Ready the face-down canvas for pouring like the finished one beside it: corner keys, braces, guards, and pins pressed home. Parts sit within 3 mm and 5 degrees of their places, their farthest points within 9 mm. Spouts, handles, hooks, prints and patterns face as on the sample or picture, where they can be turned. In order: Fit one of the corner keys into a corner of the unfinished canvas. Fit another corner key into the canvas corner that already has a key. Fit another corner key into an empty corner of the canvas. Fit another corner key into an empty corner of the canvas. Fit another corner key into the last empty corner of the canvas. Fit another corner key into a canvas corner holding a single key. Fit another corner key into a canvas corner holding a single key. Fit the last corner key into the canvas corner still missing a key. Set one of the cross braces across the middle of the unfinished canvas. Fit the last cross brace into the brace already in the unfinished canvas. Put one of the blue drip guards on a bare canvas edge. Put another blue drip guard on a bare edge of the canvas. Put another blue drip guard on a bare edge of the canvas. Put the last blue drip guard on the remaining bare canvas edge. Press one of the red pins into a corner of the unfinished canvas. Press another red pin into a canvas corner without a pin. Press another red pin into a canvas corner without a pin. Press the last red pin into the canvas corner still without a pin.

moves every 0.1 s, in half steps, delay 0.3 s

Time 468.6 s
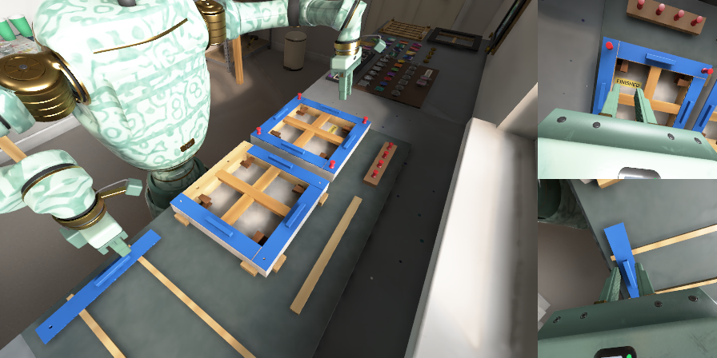C549 R419621305499600502579502438027e349564291 L560602426517598489443500418026e522562497

hold
R491508489
R481518478498500501500
R477530474
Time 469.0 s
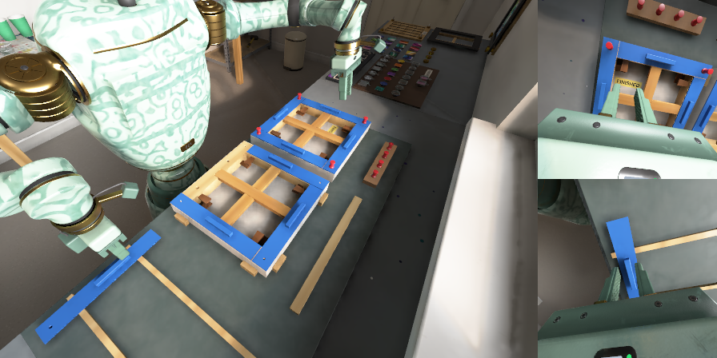C549 R418624305499600501581502442027e348563292 L560602426517598489443500417026e522562497

R480534477
R489532488
R495526496
R500514500
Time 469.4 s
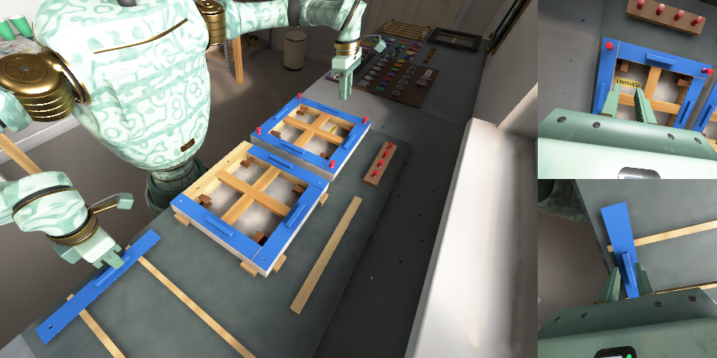C549 R415628301499600501581502442027e345562293 L560602426517598489443500418026e522562497

R500506500499500498473
R498500501
hold
hold
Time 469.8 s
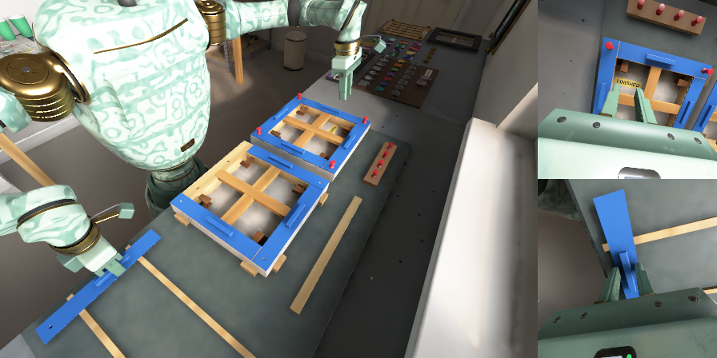C549 R414633299499600501581501442027e344563294 L560602426517598489443500418026e522562497

R500496500
R500484500
R504468503500498500500
R515448510498484501500
R529436519498468501500
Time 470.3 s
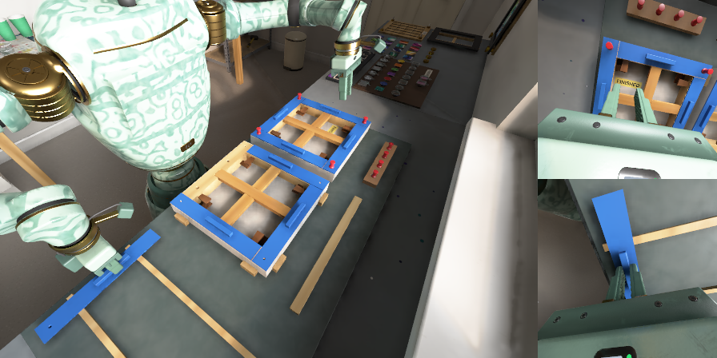C549 R414633299499600500581501442011e344562294 L560602426517598489443500418026e522562497

R551450534500444500500
R572472547500422500500
R584488556500408500500
R583496559500404500500
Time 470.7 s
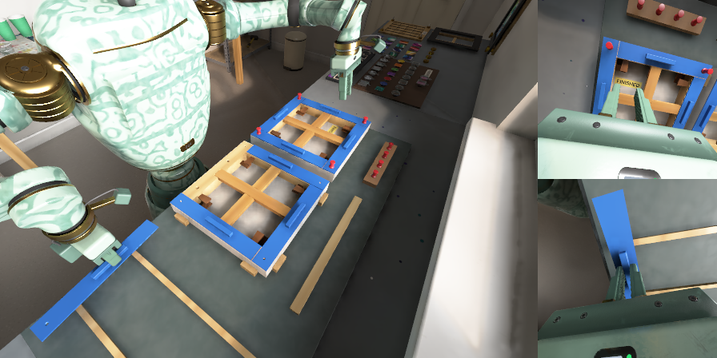C549 R417623301499600500587501451011e346562293 L560602426517598489444500417026e522562497

R576498563500404500500
R568500565499404498500
R560500567499404498500
R556500568500404500500
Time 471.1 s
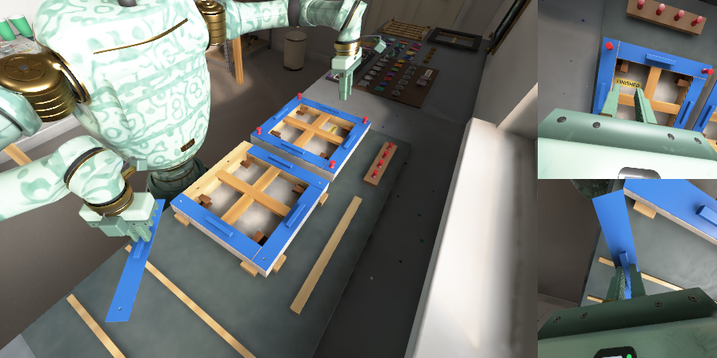C549 R433620312499600500599501511011e366571286 L560602426517598489444501417026e522562497

R551498568500404500500
R547498568502404499500
R543498570502404499500
R541500571500404500500
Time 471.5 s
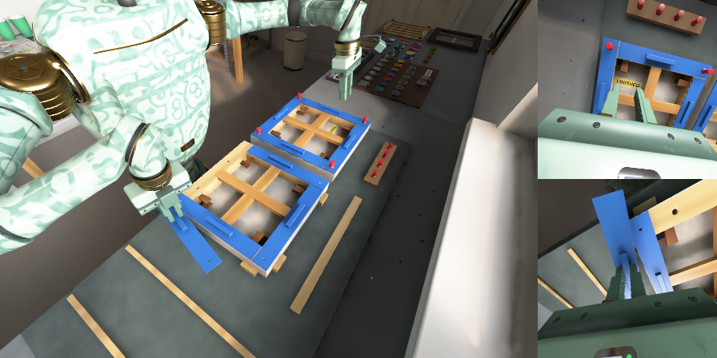C549 R446620326500600499569501573011e389578285 L560602426517598489444501417026e522562497

R541498571500404500500
R540498569500404500500
R539500570503404501500e574516543
R535500567500408500500e571504541
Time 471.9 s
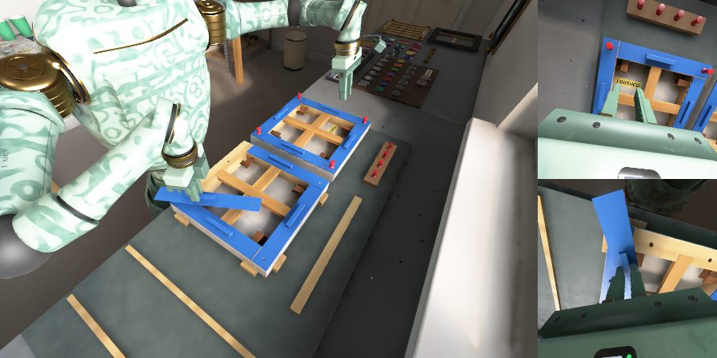C549 R455620340500600500506500600011e407583290 L560602426517598489444501417026e522562497

R532498558500422500500e557502537
R525500545500438500500e544502530
R515504526502462499500e523500517
R504508511502482499500e507502505
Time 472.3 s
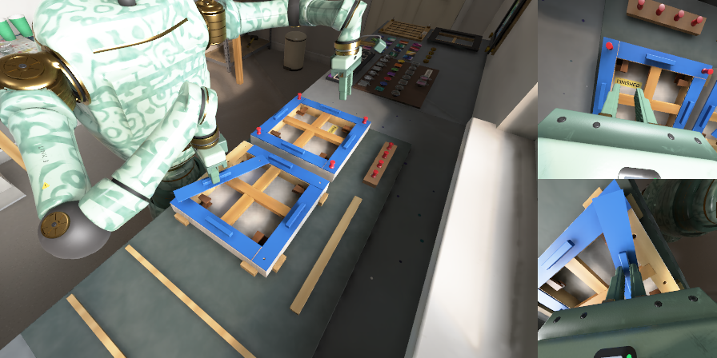C549 R464620354499600501441498581011e424586299 L560602426517598489444501417026e522562497

R500504504
hold
R500498500500500500500
hold
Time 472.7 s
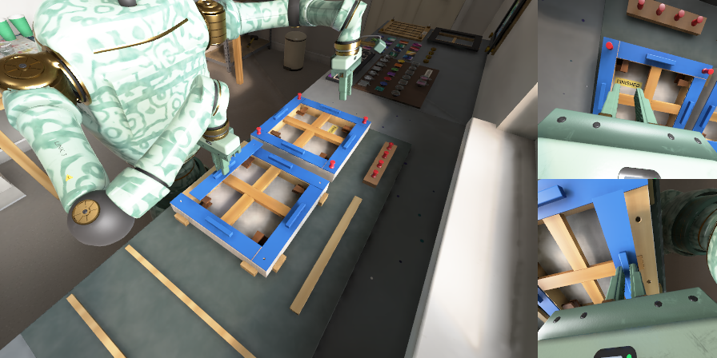C549 R467621361499600501419498558011e430586303 L560602426517598489443500418026e522563497

hold
R488502507
R476504515
R464508522
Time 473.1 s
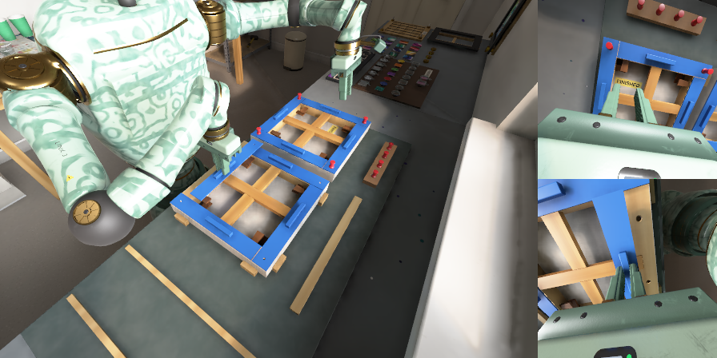C549 R468621361498600502419498558011e430586303 L560602426517598489443500418026e522562497

R462512523
R473514517
R489516509
R495518503
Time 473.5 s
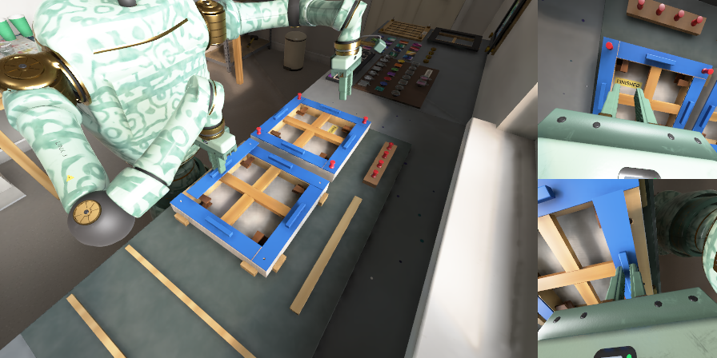C549 R463622364499600501419498558011e430586303 L560602426517598489443500417026e522562497

R498520501
R498518501
R498522501
R498522501
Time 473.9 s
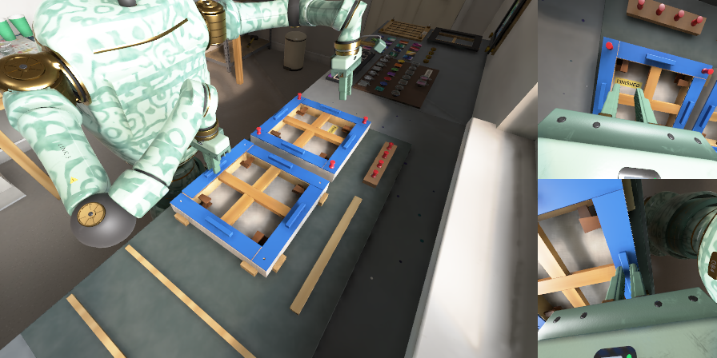C549 R460626366498600501419498558011e429589304 L560602426517598489443500417026e522562497

hold
hold
R498512501 L510504492499500498503
R498502501 L524510485498500497500
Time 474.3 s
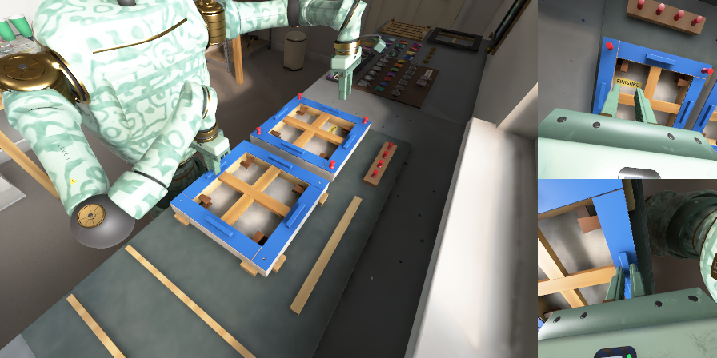C549 R460626366499600501419499558011e428590304 L560602426517598489443500418026e522562497

R498500501 L545518470496500493500
R498500501500500500516 L565526457494500490500
L584534445491500489500
R498496501 L594540439491500487500
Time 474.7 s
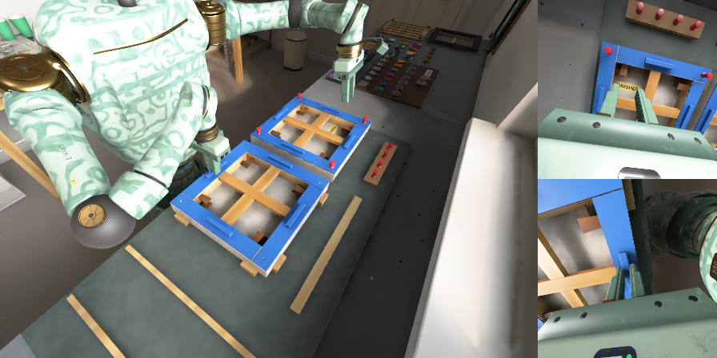C549 R460626366499600501419498558011e429590304 L563604424519597488443501418029e523563496

R500482500 L598544434491500484500
R500464500 L597542435491500484500
R499432498500502500500e518438492 L587542443491500484500
R499408494498510501500e520412487 L574544452492500486500
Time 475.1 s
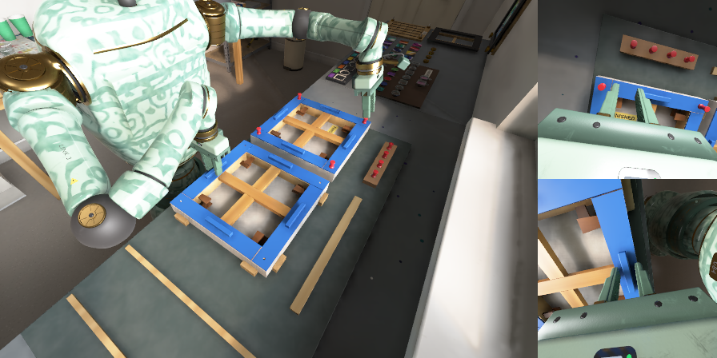C549 R460626366499600501419498558027e429590304 L581612412526595483444500417029e527568484

R498410476499534503500 L549538468494500490500
R496430459499562503500 L524530485
R494458444499584503500 L509514495
R495480437497594504500
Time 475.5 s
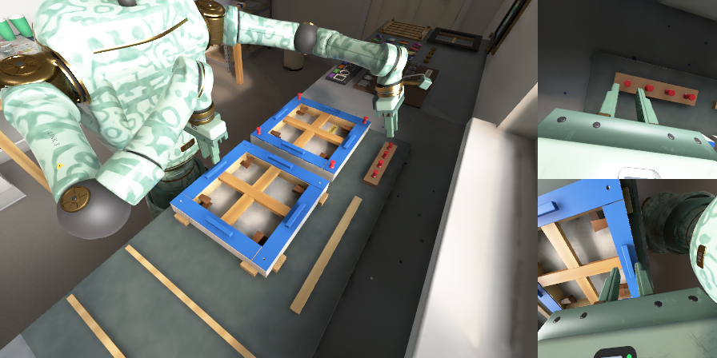C549 R460611365499600501422499562027e432577302 L598621401534592478443501418029e530574467

R494494432497598504500
R494498432499600503500e441474471
R494498435499600503500
R494498435500600504500
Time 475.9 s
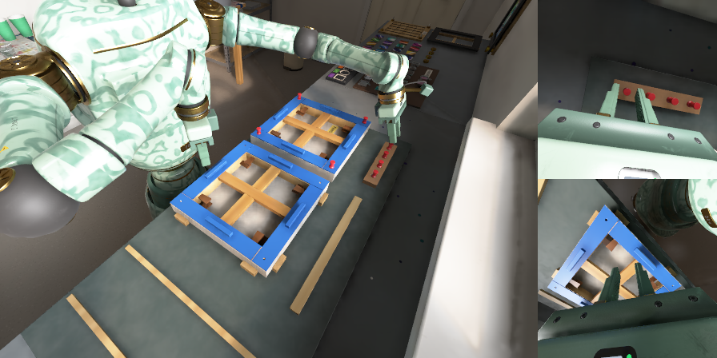C549 R459603353497600501472498596027e424562294 L600624400535591477443501418029e530576464

R495500434502600503500
R496500436502598503500
R495498437502598503500
R495498437503600501500
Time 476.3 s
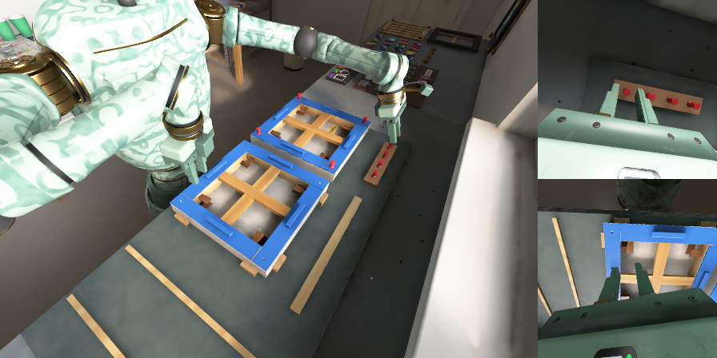C549 R458603339495600504543499590027e411556288 L600624400535591477443501418029e529576464

R496500436503600501500
R498500435503598501500
R498498435504600500500
R498498435503600498500
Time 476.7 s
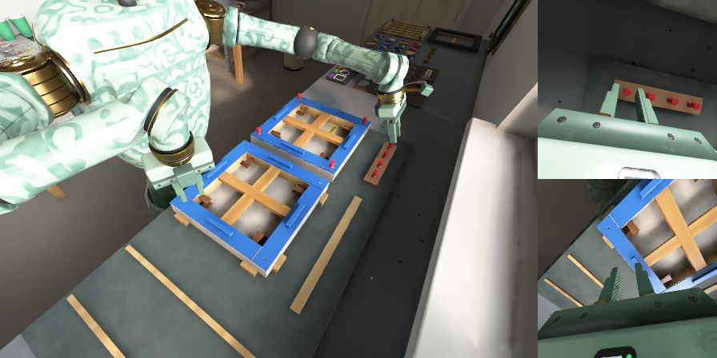C549 R458603326497600509592499540027e399553285 L600624400535591477443501418029e529576464

R498498435503600498500
R498498435503600498500
R500498434503600496500
R499500432502598495500
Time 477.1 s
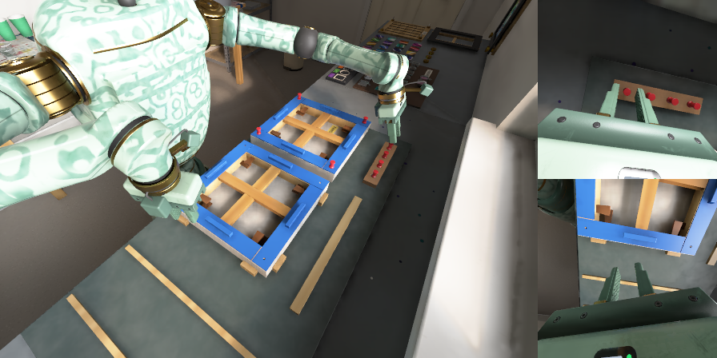C549 R457603312504599512595499469027e388552284 L600624400535591477443501418029e529576464

R499498432502598495500
R498498430502600495500
R498498430502600495500
R496498431499600494500
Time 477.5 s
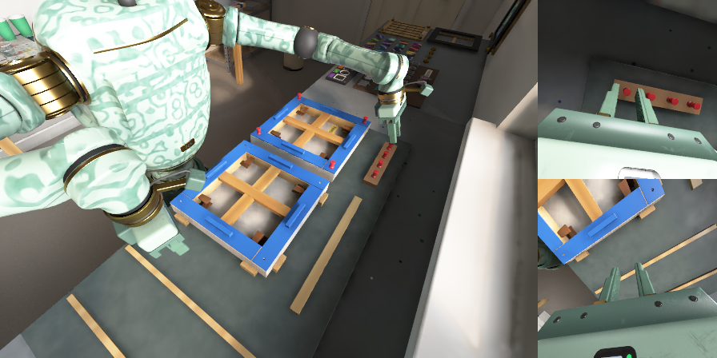C549 R457603298514599507551499414027e380552284 L600624400535591477443501418029e529576464

R495498434499594494500
R496498438497586495500
R497498454498564497500
R498498471498542497500
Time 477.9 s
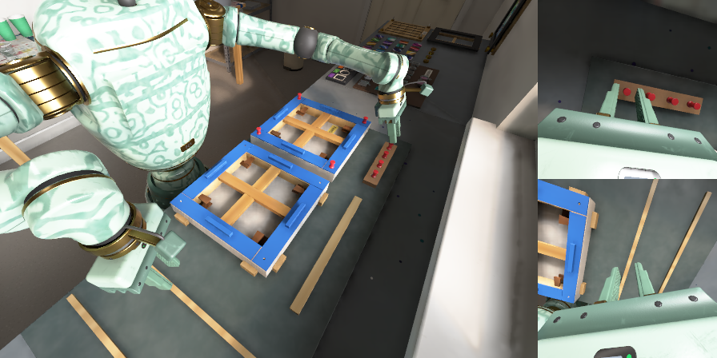C549 R457603283518598496482500402027e375552284 L600624400535591477444501418029e529576464

R498498488499520498500e503490501
hold
hold
hold
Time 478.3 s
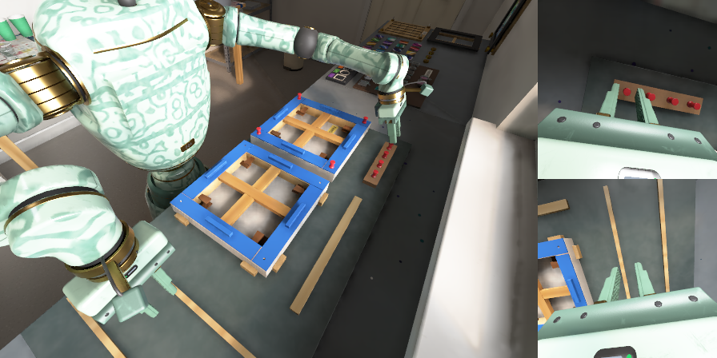C549 R457603275517598488444500417027e375551284 L600624400535591477444501417029e529576464

L499510498
L499520498
L497526499
L498526501
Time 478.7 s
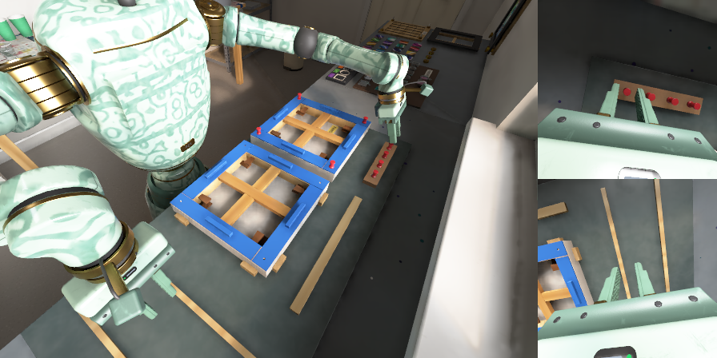C549 R457603274517598488443500418027e375550284 L600624400535591477444501417029e529576464

L498524501
L500518500
L500510500
L498502501500500500471
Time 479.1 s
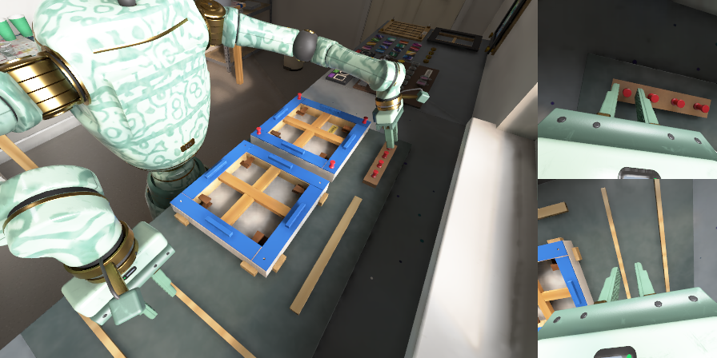C549 R457603275517598488443500418027e375550284 L600630400535591477444502417029e529578463

hold
hold
hold
L500496500
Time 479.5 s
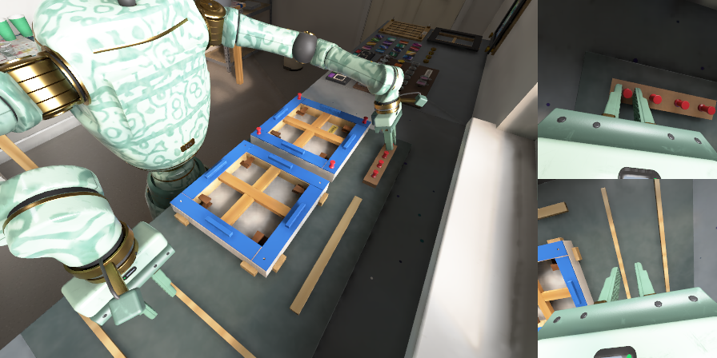C549 R456603274517598488443500418027e375550284 L599632400535591477443501418014e529579463

L500482500
L496464497
L487446489500504500500
L472436474500508500500
L448450451500516500500
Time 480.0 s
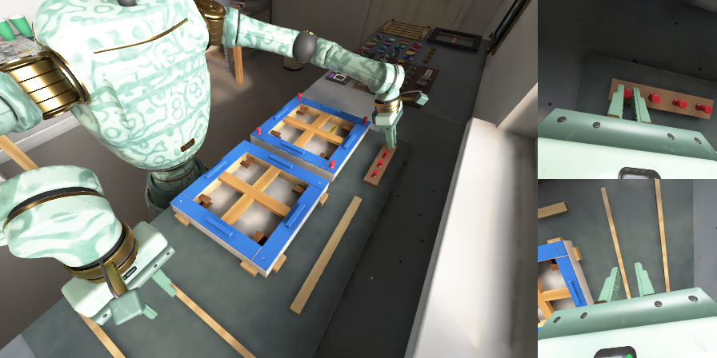C549 R457603274517598488443500418027e375550284 L600629400535591477444501417013e529579463

L424474428500522500500e501490490
L408492412500526500500e500498479
L399498405500528500500e500502468
L397502404499530503500
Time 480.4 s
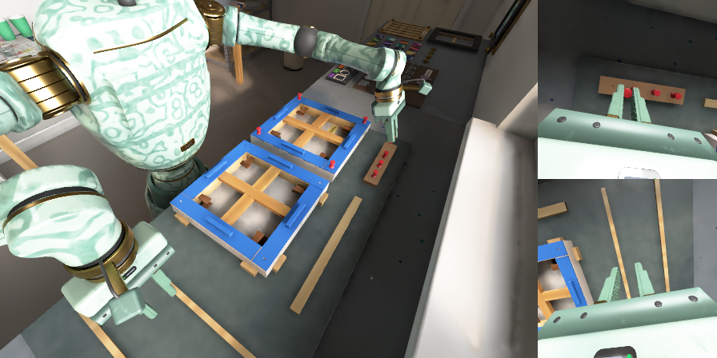C549 R456603275517598488443500418027e375550284 L592619392534591475437502422013e530575464

L399500405499530503500
L398498403501530502500
L397498404500530500500
L397500404500530500500
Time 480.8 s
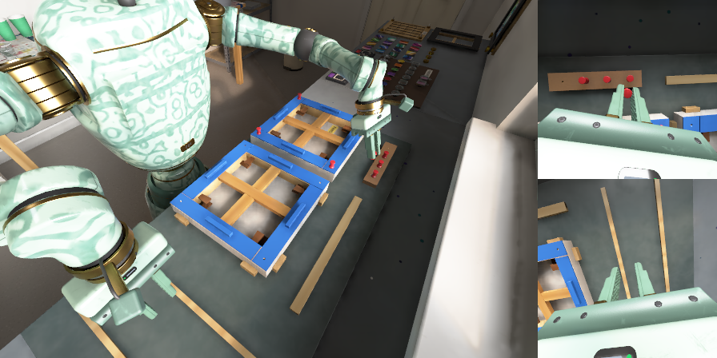C549 R456603274517598488443500418027e375550284 L572619372528591468423501436013e530575458

L398500406498530501500
L398498406498530501500
L398498406500530500500
L398498406500530500500
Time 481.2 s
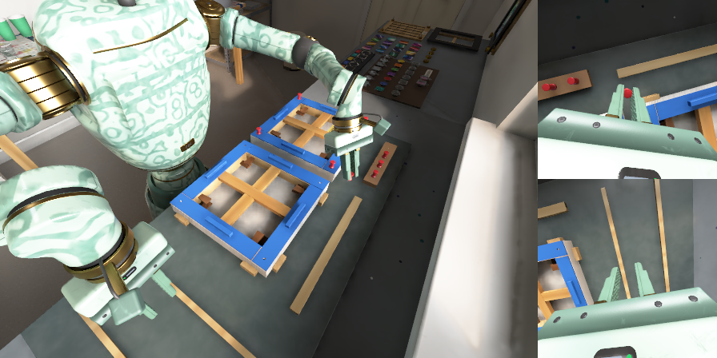C549 R456603274517598488443500418027e375550284 L551619352520591464411501455013e528576445

L398498406500530500500
L399498405500530500500
L398500406500528500500
L399500408498528501500
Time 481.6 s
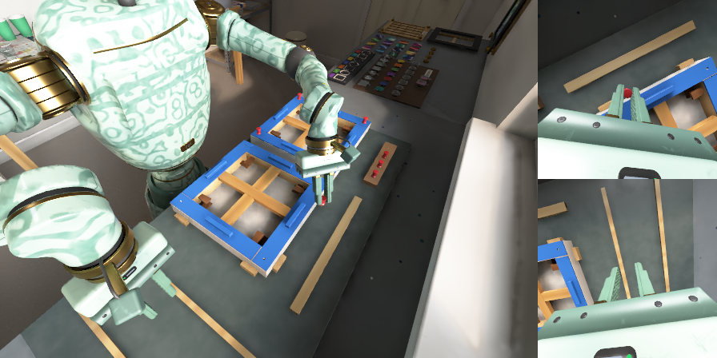C549 R456603274517598488443500418027e375550284 L530619332511591460403501475013e522577428

L402500410498528501500
L417498425499524498500
L436498442499518498500
L463502466497510499500
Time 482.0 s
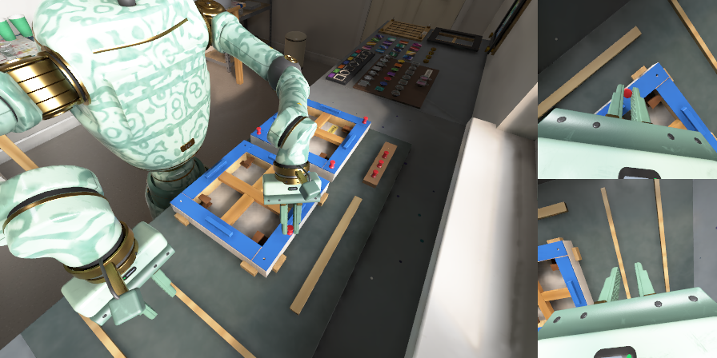C549 R456603274517598488443500418027e375550284 L509619312502591459400500496013e509576409

L484508484498504501500
L496506497500502500500
L500502500
hold
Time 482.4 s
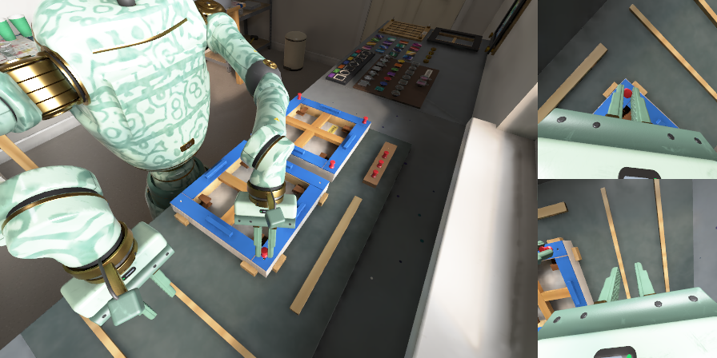C549 R456603274517598488443500418027e375550284 L497620301498591459400501507013e495574396

hold
L500506504
L500514504503500501500
L502518503
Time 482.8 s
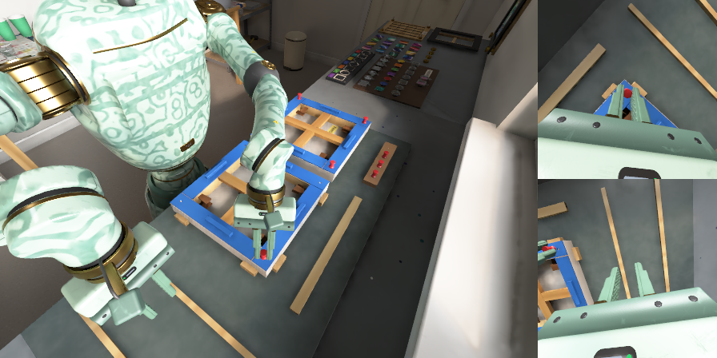C549 R456603274517598488443500418027e375550284 L497620301497591459400501508013e494574396

L501518502
L498520501
L500524500
L501528497
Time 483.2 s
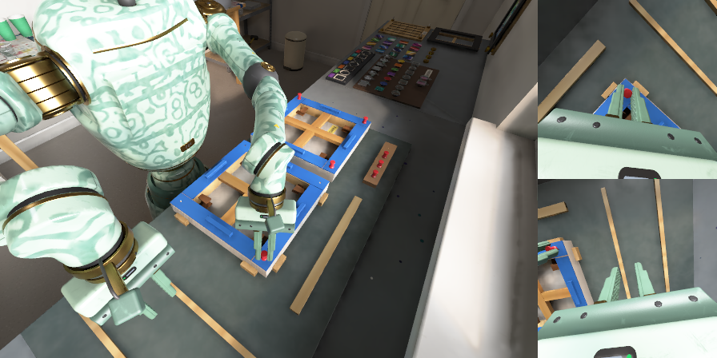C549 R456603274517598488443500418027e375550284 L497623302497592460400500508013e493575396

L501534497
hold
hold
hold
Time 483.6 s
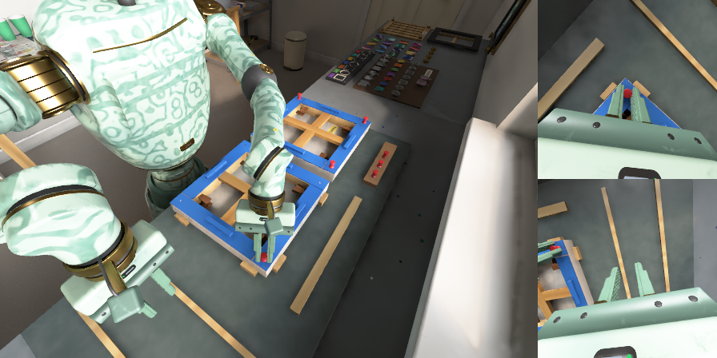C549 R456603275517598488443500418027e375550284 L497625302497591460400500508014e493576395

L501514502
L500502504
L500498504
L500498504503500501516
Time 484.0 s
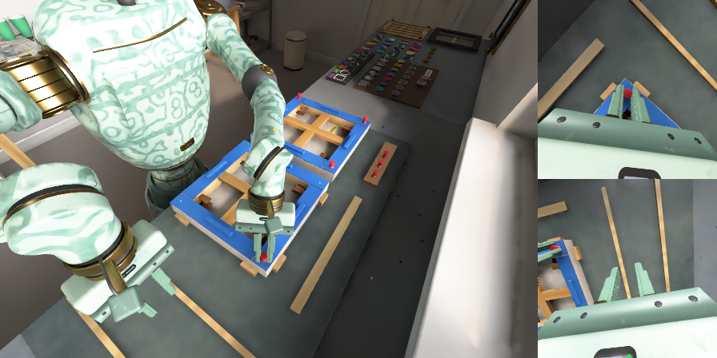C549 R456603275517598488443500418027e375550284 L497625302497591459400501508013e493577396

hold
hold
hold
L498496501
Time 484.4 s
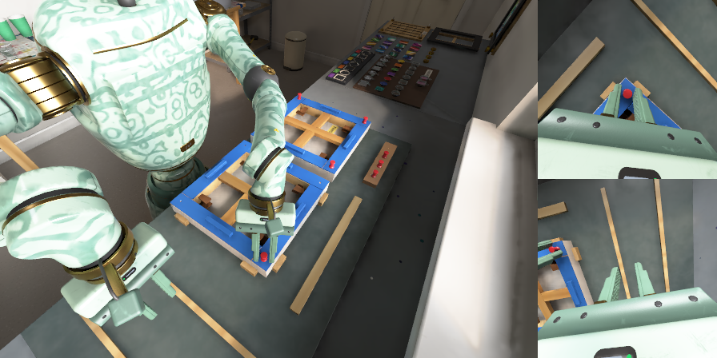C549 R456603274517598488443500418027e375550284 L497625302497592460400500508029e494577396

L498482501e505486502
L501466502
L512452509500496500500
L526448522502490499500
L555462545502480499500
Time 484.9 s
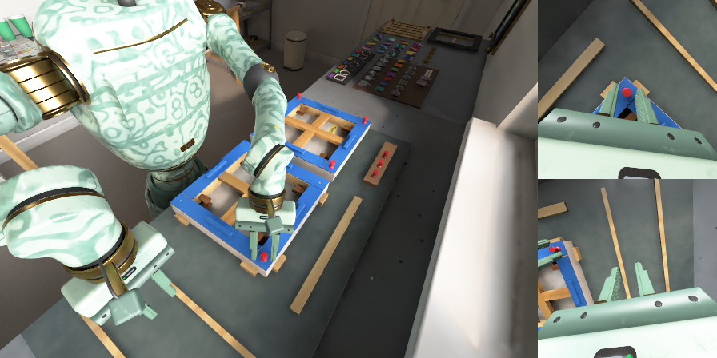C549 R456603274517598488443500418027e375550284 L497623302497592461400500508029e494575396

L581484565504470500500
L599498580505464502500
L607500587505462502500e568498570
L609500590505460502500
